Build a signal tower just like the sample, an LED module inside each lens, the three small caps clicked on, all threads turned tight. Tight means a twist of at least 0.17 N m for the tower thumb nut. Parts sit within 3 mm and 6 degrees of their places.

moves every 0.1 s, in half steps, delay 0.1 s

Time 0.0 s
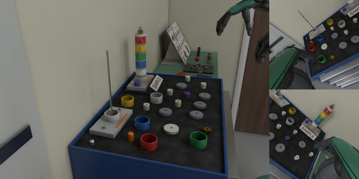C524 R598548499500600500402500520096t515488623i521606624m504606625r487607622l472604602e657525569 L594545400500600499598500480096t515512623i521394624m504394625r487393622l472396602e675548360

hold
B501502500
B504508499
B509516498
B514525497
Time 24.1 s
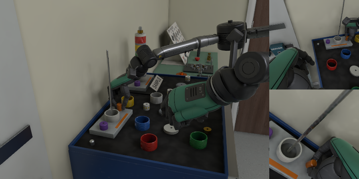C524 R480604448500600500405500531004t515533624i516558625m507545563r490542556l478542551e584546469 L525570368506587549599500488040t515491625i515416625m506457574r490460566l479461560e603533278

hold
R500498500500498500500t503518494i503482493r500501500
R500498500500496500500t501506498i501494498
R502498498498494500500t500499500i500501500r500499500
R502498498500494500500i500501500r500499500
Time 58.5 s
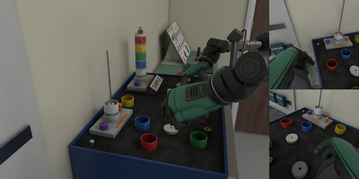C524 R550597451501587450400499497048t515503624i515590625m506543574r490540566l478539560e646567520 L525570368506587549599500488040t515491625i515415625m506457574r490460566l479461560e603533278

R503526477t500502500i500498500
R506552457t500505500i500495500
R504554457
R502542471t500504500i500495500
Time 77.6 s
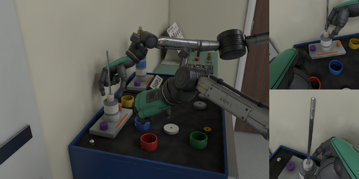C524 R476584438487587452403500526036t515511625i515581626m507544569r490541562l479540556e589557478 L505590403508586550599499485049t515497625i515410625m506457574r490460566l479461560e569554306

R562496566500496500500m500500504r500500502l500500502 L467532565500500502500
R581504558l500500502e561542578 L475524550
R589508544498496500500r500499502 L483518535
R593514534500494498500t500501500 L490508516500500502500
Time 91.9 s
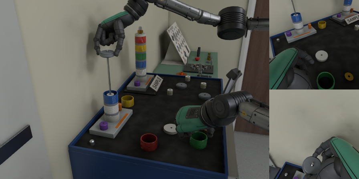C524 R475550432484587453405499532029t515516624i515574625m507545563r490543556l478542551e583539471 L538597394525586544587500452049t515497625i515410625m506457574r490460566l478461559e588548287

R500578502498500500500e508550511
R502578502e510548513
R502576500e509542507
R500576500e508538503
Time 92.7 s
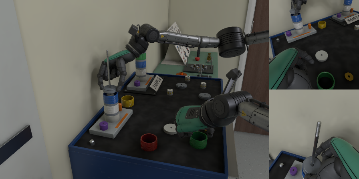C524 R475578433484586452405500532029t515516624i515575625m507545563r490543556l478542551e586554474 L538597394525586544587500452049t515497625i515410625m506457574r490460566l478461559e588549287

R500506500
hold
hold
R500502500500502500500t500512498i501488498
R502502500500504500500t500504500i500496500
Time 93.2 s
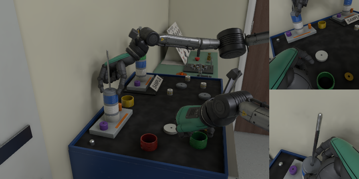C524 R475580433483586452405500532029t516516624i515575625m507545563r490543556l478542551e587554473 L538597394524586544587500452049t515497625i515410625m506457574r490460566l478461559e588549287

R502502500500506500500t500499500i500501500
R500500500500506500500t500499500i500501500
R500500500500506500500t500498500i500502500
R500498500502504500500t500498500i500502500
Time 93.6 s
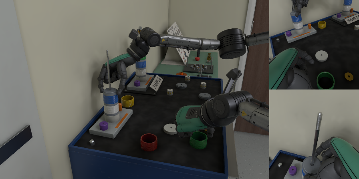C524 R475580433482586453407500536032t516514624i515576625m507545563r490543556l478542551e587555474 L538597394524586544587500452049t515497625i515410625m506457574r490460566l478461559e588549287

R503498508t500495500i500506500m500499502r500499501l500499501
R508496515500502500500t499497500m500499505r500499502l500500503
R517494534m500500506r500498506l500499503
R527496551m500500506r500499504l501498506
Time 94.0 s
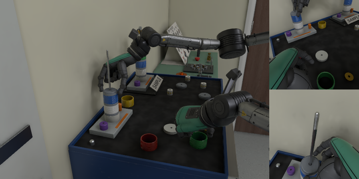C524 R476580434481587454407499538038t516510624i515582625m507544565r490542557l478541552e587555475 L538597394525586544587500452049t515497625i515410625m506457574r490460566l478461559e588549287

R545504566m500500505r500498504
R561512574500502498500m500499505r500498503l500500503
R569518577500504498500t500501500r500499503l500500502e561536576
R573520575498504500500e569534573
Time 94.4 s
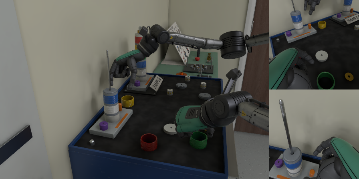C524 R485581448480587455408499539038t515510624i515583625m507544572r490539563l478539558e595560490 L538597394525586544587500452049t515497625i515410625m506457574r490460566l478461559e588549287

R573522573500502500500e572526569 L502500500
R573522573500502498500r500501501e575518562
R573522573500504498500r500501501
R573522573r500501501
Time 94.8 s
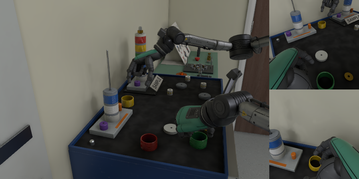C524 R500586464478587455409499542037t515511624i515583625m507544574r490539565l478539559e611566505 L538597394525586544587500452049t515497625i515410625m506457574r490460566l478461559e588548287

R575524573498502498500
R575524573498504498500
R572524571
R572524571500502500500
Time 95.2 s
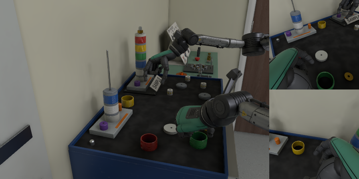C524 R516591480477586455411499545037t515511624i515583625m507544574r490540566l478539559e630566516 L538597394525586544587500452049t515497625i515410625m506457574r490460566l478461559e588548287

R568520565500502500500
R560518556500502498500
R544514544500502498500
R531510532
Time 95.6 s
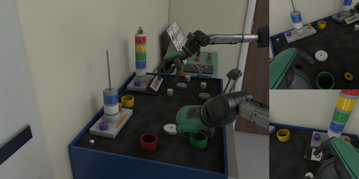C524 R531595494476587456412499547037t515511624i515583625m507544574r490540566l478539559e648559524 L538597394525586544587500452049t515497625i515410625m506457574r490460566l478461559e588548287

R516506516
hold
R500500500
hold
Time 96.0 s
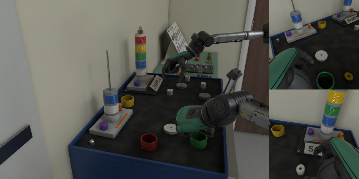C524 R535597499476587456412500547037t515511624i515583625m507544574r490540566l478539559e653556525 L538597394525586544587500452049t515497625i515410625m506457574r490460566l478461559e588548287

R500502498t500503500i500497500
R493522481t500505500i500495500
R489542463t500505500i500495500
R489544463t500504500i500495500
R491536475t500504500i500495500
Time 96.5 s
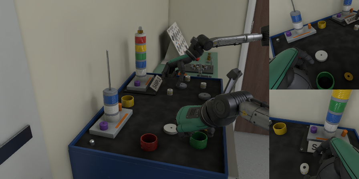C524 R534603493476587456412500547030t515515624i515578625m507544574r490540566l478539559e650561523 L538597394524586544587500452049t515497625i515410625m506457574r490460566l478461559e588548287

R494526489i500495500
R499516496t500504500i500495500
Rt500504500i500495500
R500502500t500504500i500495500
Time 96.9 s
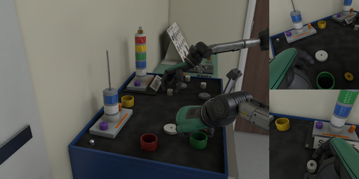C524 R533608491476587456412500547024t515519624i515572625m507544574r490540566l478539559e649563522 L538597394525586544587500452049t515497625i515410625m506457574r490460566l478461559e588548287

R500500500t500504500i500494500
Rt500504500i500495500
Rt499504500i500494500
Rt499504500i500494500
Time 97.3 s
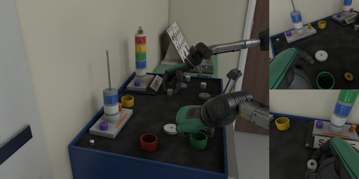C524 R533608491476587456412500547016t515524624i515566626m507544574r490540566l478539559e649563522 L538597394525586544587500452049t515497625i515410625m506457574r490460566l478461559e588548287

Rt500504500i501494500
Rt500501500i500498499
Rt501506498i501493497m500500499r500500499
Rt501512497i502488496m500500497r500500497l501500497
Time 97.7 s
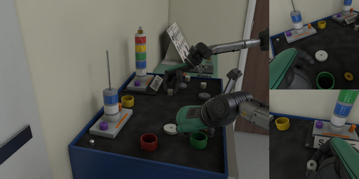C524 R533608491476587456412500547012t515526625i515562626m507544574r490540566l478539559e649563522 L538597394525586544587500452049t515497625i515410625m506457574r490460566l478461559e588548287

Rt501515496i502486496
Ri502487496m500500497r500500497
Rt501515496m500500497r500500497l501501498
Rt502515496m500500497l501501498
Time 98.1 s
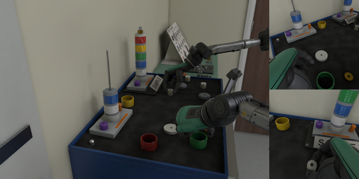C524 R533608491476587456412500547010t515527624i516560625m507544571r490540562l479539556e649563522 L538597394525586544587500452049t515497625i515410625m506457574r490460566l478461559e588548287

R500490500i502487495m500500497r500500497l500500498
R500474500m500500497l500500498
R493456495m500500497r500501497l500500498
R484440484
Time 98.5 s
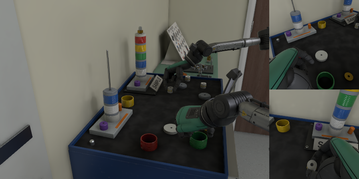C524 R533604491476587456412500547010t515527624i516560625m507544567r490540559l479540553e649562523 L538597394525586544587500452049t515497625i515410625m506457574r490460566l478461559e588548287

R468430472500498500500m500500497l500501498
R452426462500496500500r499501499
R445424455500494500500
R443426451500494500500
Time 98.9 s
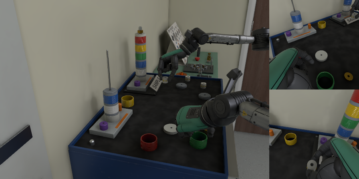C524 R525589484477587455411500545010t515527624i516560625m507544564r490542557l479541551e640563521 L538597394524587544588500452049t515497625i515410625m506457574r490460566l478461559e588548287

R441428450500496500500m500501499r500501499l500501499
R441430450500496500500
R440430448500494502500
R440430448500494502500
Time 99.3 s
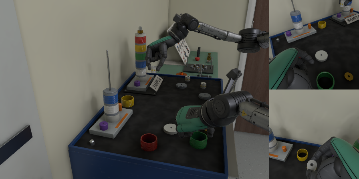C524 R512574473479586454409500542010t515527624i516560625m507545563r490542556l478542551e622562515 L538597394524587544587500452049t515497625i515410625m506457574r490460566l478461559e588548287

R438432448
R438432448500496500500
R440432448500494502500
R440434448502496502500
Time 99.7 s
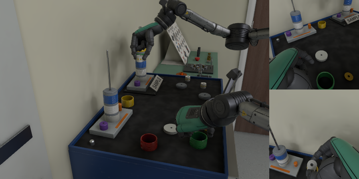C524 R498559462482586453407500538010t515527624i516560625m507545562r490542556l478542550e605555504 L538597394524587544587500452049t515497625i515410625m506457574r490460566l478461559e588548287

R438434448500496502500e436450432
R440434446500496502500e441446425
R442440445500496502500
R446446447500496502500
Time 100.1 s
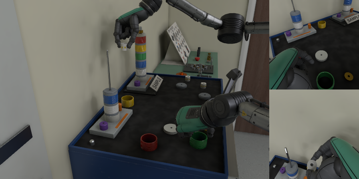C524 R485544450483587453406500534010t515527624i516560625m507545562r490542556l478542550e591543490 L538597394525586544587500452049t515497625i515410625m506457574r490460566l478461559e588549287

R459464453
R474484461500500502500
R487496476
R495500491
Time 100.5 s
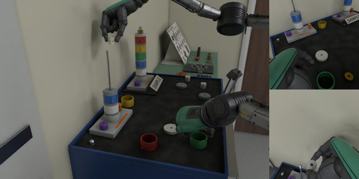C524 R477538439484587453405500532010t515527624i516560625m507545562r490542556l478542550e584532474 L538597394524586544587500452049t515497625i515410625m506457574r490460566l478461559e588549287

hold
hold
R498500498
R494500485
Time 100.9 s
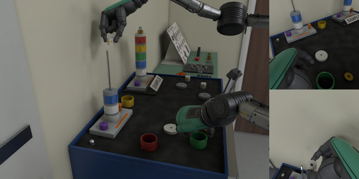C524 R477538439483587453405500532010t515527624i516560625m507545562r490542556l478542550e584532474 L538597394525586544587500452049t515497625i515410625m506457574r490460566l478461559e588549287

R490502471
R490506469
R491508477
R494508487
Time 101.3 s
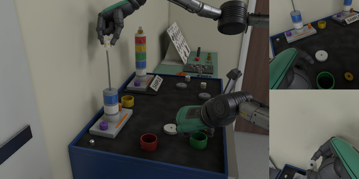C524 R475539434484587453405500532010t515527624i516560625m507545562r490542556l478542550e583530470 L538597394525586544587500452049t515497625i515410625m506457574r490460566l478461559e588549287

R497508494
R500512498
R502514500
hold
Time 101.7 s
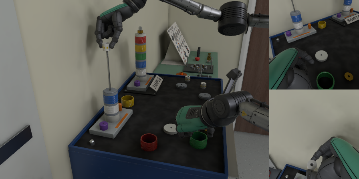C524 R474542432483587453405500532010t515527624i516560625m507545562r490542556l478542550e583531468 L538597394525586544587500452049t515497625i515410625m506457574r490460566l478461559e588549287

R500502500
hold
hold
R500522500
R500548502
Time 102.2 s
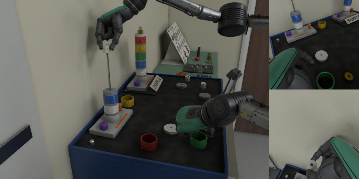C524 R474543432483587453405499532010t515527624i516560625m507545562r490542556l478542550e583533469 L538597394525586544587500452049t515497625i515410625m506457574r490460566l478461559e588549287

R500572502
R500586502
R500592502e508558511
R500588500
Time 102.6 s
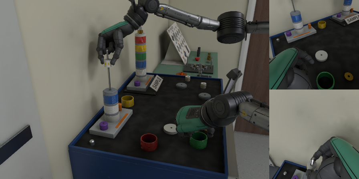C524 R474559433483587453405499532011t515527624i516560625m507545562r490542556l478542550e584544473 L538597394525586544587500452049t515497625i515410625m506457574r490460566l478461559e588548287

R500572500
R502552502
R502532502
R500520500
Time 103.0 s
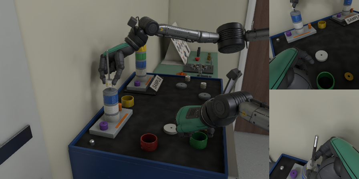C524 R474573433483587453405499532011t515527624i516560625m507545562r490542556l478542550e586550474 L538597394525586544587500452049t515497625i515410625m506457574r490460566l478461559e588548287

R500508500
hold
hold
hold
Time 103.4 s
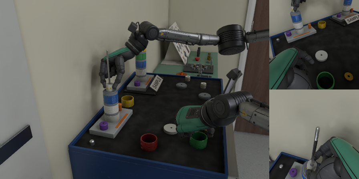C524 R474575433483587453405499532010t516527624i516560625m507545562r490542556l478542550e586551474 L538597394525586544587500452049t515497625i515410625m506457574r490460566l478461559e588548287

L514518510t500496500i500504500
L525538521
L525538521i500504500
L516528516t500497500i500505500e493508507
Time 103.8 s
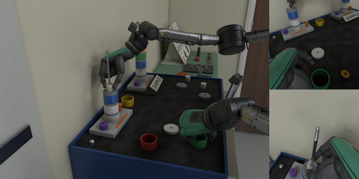C524 R474576433483587453405499532010t516527624i516560625m507545562r490542556l478542550e586551474 L541603397525587544587500451044t515494625i515414625m506457574r490460566l478461559e587551288

R500500500 L509520507t500497500
L502514502t500497500i500505500
L500508500t500497500i500505500
Lt500497500i500505500
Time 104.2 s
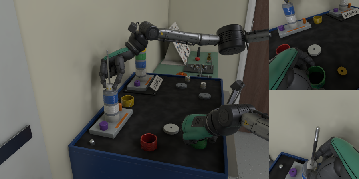C524 R474576433483587453405499532010t516527624i516560625m507545562r490542556l478542550e586551474 L543607398525587544587500452037t515490625i515420625m506457574r490460566l478461559e586552289

Lt500497500i500505500
Lt500497500i500505500
Lt500496500i500505500
Lt500496500i500505500
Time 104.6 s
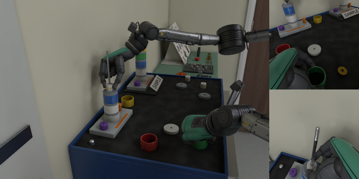C524 R474576433483587453405499532010t516527624i516560625m507545562r490542556l478542550e586551474 L543607398525587544587500452031t515487625i515425626m506457574r490460566l478461559e586552289

Lt501500500i500501500
Lt501494500i501506499m500500499r500500499l501500499
Lt501488499i501512498m500500497r500500497l501500497
Lt501485498i502515497
Lm500500497r500500497l501500497
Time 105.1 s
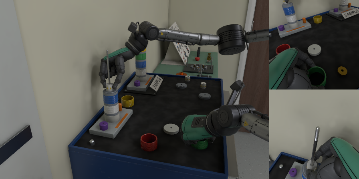C524 R474576433483587453405499532010t516527624i516560625m507545562r490542556l478542550e586551474 L543607398525587544587500452029t515486625i515428626m506457573r490460565l479460558e586552289

Lt500483497i501516496m500500497r500500497
Li501516496m500500497r500500497l500500498
Lm500500497r500500497l500500498
Rt500508498i501494498 L500490500
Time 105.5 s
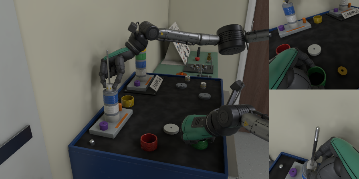C524 R474576433483587453405499532010t516527624i516560625m507545562r490542556l478542550e586551474 L543607398525587544587500452028t515485624i515428625m506457569r490460561l479460555e586552289

R500500500500502500500t499500500i500499500 L500476500t501484498m500500497r500499497l500499498
R500498500500504500500t500499500i500501500 L492458501
R500498500500506500500t500498500i500501500 L478444503500498500500m500500497r500499498l500499498
R500500500500506500500t500498500i500502500 L461432507500494500500
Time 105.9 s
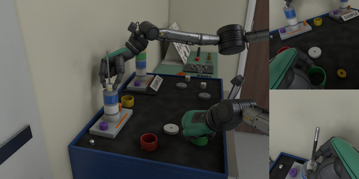C524 R474575433483587453406500534013t515526624i515562625m507545562r490542556l478542550e586551474 L542602398524587544588500452028t515485624i515428625m506457565r490459558l479460553e586551289

R502500500500506500500t500498500i500502500 L443426512498492500500
R503498504500504500500t500492500i500511500m500499504r500500503l500499503 L431426515498490500500m500499499r500499499l500499499
R504496512t500487500i500516500r500499504 L428428516500490500500
R511496525t500484500i500519500m499499508r500497504l501498506 L426430516500490500500
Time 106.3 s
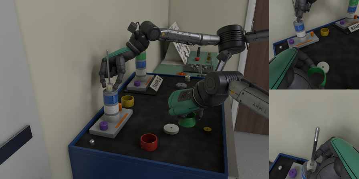C524 R475575434481587454407500538022t515520624i515570625m507544565r490542558l478541552e586551475 L529584401522587545591499458028t515485625i515428625m506456563r490458557l478458551e578550295

R522496543500502500500t500484500i500517500m499499507r500499505l500499503 L424430517500488500500m500499499r499498499
R537500562t500491500m500500506r500499504 L424430517500488502500
R554508573500504500500m500500503r500500504l500500502e545536575 L424432519500488502500e456482546
R569516579500508498500r500500502e558542581 L424434519500488500500
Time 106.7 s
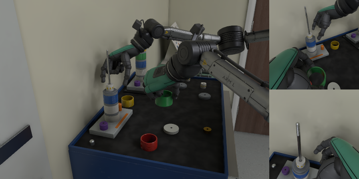C524 R479575442480587454408499539047t515504624i515589626m506543572r490540563l478540556e590554483 L514571404519586547593499464029t515485625i515428625m506455562r490457556l478458551e571549302

R573518579500508498500m500500501r500500502e565536578 L424434517498490500500
R573520577500506500500l501500501 L424432517498490502500
R575522575498506500500l501500501 L424432519500488502500
R575524575498508498500 L424434519500488502500
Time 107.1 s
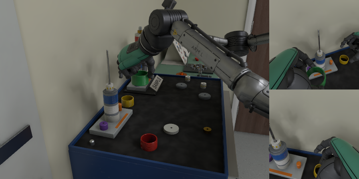C524 R494579459477587456410499544049t515503624i515590625m506543574r490540566l478540558e604562501 L497556408515587548596499471029t515485625i515428625m506455562r490457556l478458551e561544314

R575522575500508498500l500499501 L422434521500488502500
R575522575500506498500 L426438522498488502500
R575522575500506498500 L435444525498488502500
R575522575500506498500 L451458529500490502500
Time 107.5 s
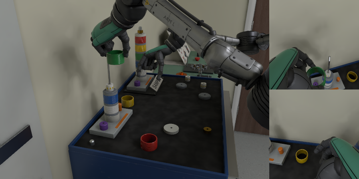C524 R510584475474586457413499550049t515503624i515590625m506543574r490540566l479539559e622564514 L480542412512586549598499479029t515485625i515428625m506455562r490457556l478458551e555536331

R575522575500508498500 L474480534500494502500
R577522574500508500500 L492494527500496502500
R577522572500506500500
R575522573498506498500 L500498500500498502500
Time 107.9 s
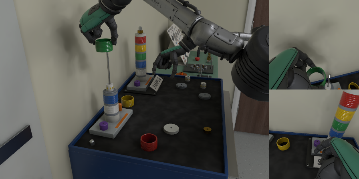C524 R527589492472587459416499555049t515503624i515590625m506543574r490540566l478539559e643559523 L473536419510586549599499483029t515485625i515428625m506455562r490457556l478458551e553530342

R573524573498508498500 L500500498
R570522569500508500500
R565520564500506498500
R554518553500504498500 Lt500484498
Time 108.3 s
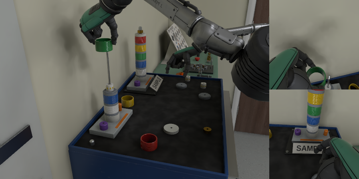C524 R543594508469586460420499560049t515503624i515590625m506543574r490540566l478539559e661545527 L473536419508586549599499484029t515485625i515428625m506455562r490457556l478458551e553530342

R540514539500504500500
R526508525
hold
hold
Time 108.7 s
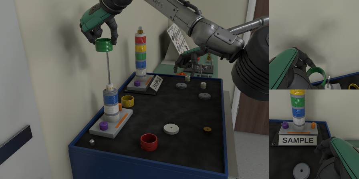C524 R552597517468586461422499562049t515503624i515590625m506543574r490540566l478539559e669534527 L473536419508586549599500484029t514486625i515428625m506455562r490457556l478458551e553530342

hold
R491524481t500505500i500495500 L502504528t501482497i503516496
R483548464 L504512556
R483552468t500505500i500495500 L504526556
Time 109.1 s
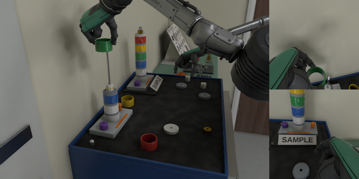C524 R551599516469587461421499562047t515504624i515589625m506543574r490540566l478539559e668536527 L473537421508586550599500484029t514485624i515428625m506455562r490457556l478458551e553530344

R487542480t500505500i500495500 L501540538e502514512
R494528489t500505500i500495500 L500560516e499524494
R499516494t500504500i500495500 L502574502
Rt500504500i500495500 L501578496
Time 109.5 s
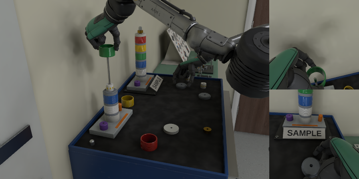C524 R549609511469586461421500562037t515511624i515581625m506543574r490540566l478539559e664544527 L473546430508587549599499484029t514485624i516428625m506455562r490457556l478458551e552533348

Rt500504500i500495500 L499580496
Ri500495500 L500580500
Rt500504500i500498500 L500576500
R500500500t500505499i500495499 L502562500
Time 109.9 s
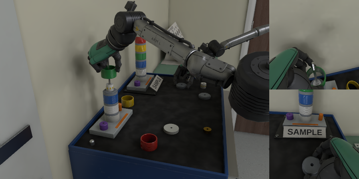C524 R549609510469587461421500562030t515514624i515576626m506543574r490540566l478539559e664544527 L473563429508587549599500484029t514485624i516428625m506455562r490457556l478458551e553542345

Rt501511499i501490498m500500497r500500497l501501498 L502544498
Rt501516498i502484497 L500528498t502482497i501517496
Rm500500497r500500497l501500497 L500518500
Rt500517497i501484497m500500497r500500497l500500498
